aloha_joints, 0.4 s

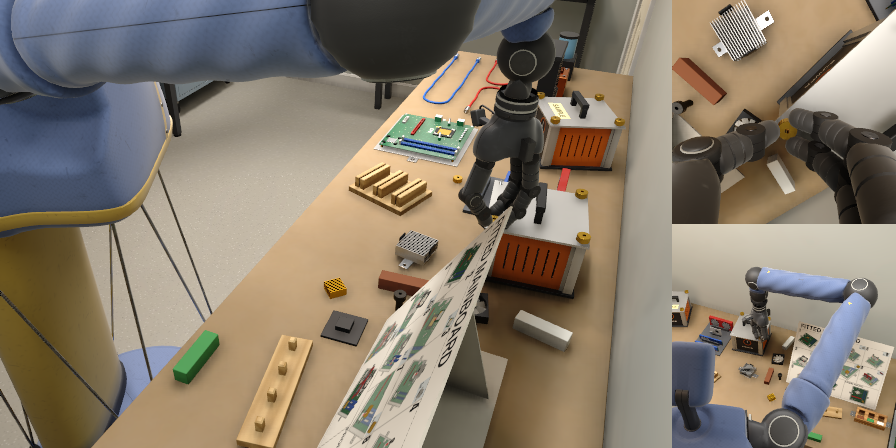R joints 108 38 -109 105 -79 12 135, 755 -207 137, 0 0 -100, 93 36 0, 6, tips 0 -16 175, 15 14 177, -15 13 177. Torso joints 649. Base. Camera 463 -979 662, 4 82 -57, 100 -4 1
[1.889, 0.668, -1.898, 1.839, -1.387, 0.202, 2.348, 0.04, 0.000, -0.016, 0.175, 0.015, 0.014, 0.177, -0.015, 0.013, 0.177, 0.649, 0.000, 0.000, 0.000]

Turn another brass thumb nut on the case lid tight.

[1.950, 0.650, -1.987, 1.851, -1.315, 0.230, 2.739, 0.04, 0.000, -0.017, 0.175, 0.015, 0.015, 0.177, -0.015, 0.014, 0.177, 0.648, 0.000, 0.000, 0.000]
